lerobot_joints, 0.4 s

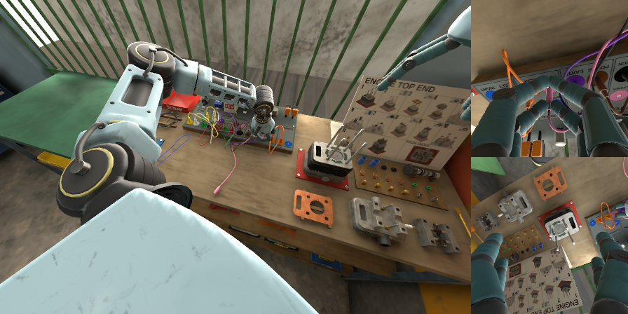R joints 126 -12 -128 24 -36 107 121, 548 -25 1226, 0 0 -100, 0 100 0, 112, tips 19 -66 131, 19 66 131, -19 66 131, -19 -66 131. L joints 101 54 -122 97 -101 56 148, 550 293 886, 29 4 -96, -18 98 -1, 0, tips 18 6 131, 19 -7 131, -19 -9 131, -19 8 131. Torso joints 707. Base. Head 43 54. Camera 108 51 1398, 43 40 -81, 68 -74 0
{"right_j1.pos": 126.3, "right_j2.pos": -11.5, "right_j3.pos": -127.5, "right_j4.pos": 23.9, "right_j5.pos": -36.5, "right_j6.pos": 107.0, "right_j7.pos": 121.4, "right_grip.pos": 100, "right_thumb_x.pos": 18.6, "right_thumb_y.pos": -65.9, "right_thumb_z.pos": 131.2, "right_index_x.pos": 18.6, "right_index_y.pos": 65.7, "right_index_z.pos": 131.2, "right_middle_x.pos": -18.6, "right_middle_y.pos": 65.7, "right_middle_z.pos": 131.2, "right_ring_x.pos": -18.6, "right_ring_y.pos": -65.7, "right_ring_z.pos": 131.2, "left_j1.pos": 101.2, "left_j2.pos": 53.9, "left_j3.pos": -121.8, "left_j4.pos": 97.0, "left_j5.pos": -101.4, "left_j6.pos": 56.1, "left_j7.pos": 148.5, "left_grip.pos": 0, "left_thumb_x.pos": 18.4, "left_thumb_y.pos": 5.6, "left_thumb_z.pos": 130.7, "left_index_x.pos": 18.6, "left_index_y.pos": -6.7, "left_index_z.pos": 130.5, "left_middle_x.pos": -18.6, "left_middle_y.pos": -8.8, "left_middle_z.pos": 131.3, "left_ring_x.pos": -18.6, "left_ring_y.pos": 8.5, "left_ring_z.pos": 131.4, "t1.pos": 707.2, "forward.pos": 0.0, "left.pos": 0.0, "turn_left.pos": 0.0, "pan.pos": 42.6, "tilt.pos": 53.7}

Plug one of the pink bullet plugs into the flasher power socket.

{"right_j1.pos": 125.8, "right_j2.pos": -12.0, "right_j3.pos": -127.6, "right_j4.pos": 23.1, "right_j5.pos": -36.6, "right_j6.pos": 107.1, "right_j7.pos": 121.1, "right_grip.pos": 100, "right_thumb_x.pos": 18.6, "right_thumb_y.pos": -65.8, "right_thumb_z.pos": 131.2, "right_index_x.pos": 18.6, "right_index_y.pos": 65.7, "right_index_z.pos": 131.2, "right_middle_x.pos": -18.6, "right_middle_y.pos": 65.7, "right_middle_z.pos": 131.2, "right_ring_x.pos": -18.6, "right_ring_y.pos": -65.7, "right_ring_z.pos": 131.2, "left_j1.pos": 97.1, "left_j2.pos": 48.3, "left_j3.pos": -117.4, "left_j4.pos": 83.5, "left_j5.pos": -85.9, "left_j6.pos": 64.4, "left_j7.pos": 134.6, "left_grip.pos": 0, "left_thumb_x.pos": 18.4, "left_thumb_y.pos": 1.6, "left_thumb_z.pos": 129.2, "left_index_x.pos": 18.6, "left_index_y.pos": -0.3, "left_index_z.pos": 127.9, "left_middle_x.pos": -18.6, "left_middle_y.pos": -0.4, "left_middle_z.pos": 127.9, "left_ring_x.pos": -18.6, "left_ring_y.pos": 0.1, "left_ring_z.pos": 127.2, "t1.pos": 708.2, "forward.pos": 0.0, "left.pos": 0.0, "turn_left.pos": 0.0, "pan.pos": 42.6, "tilt.pos": 53.7}
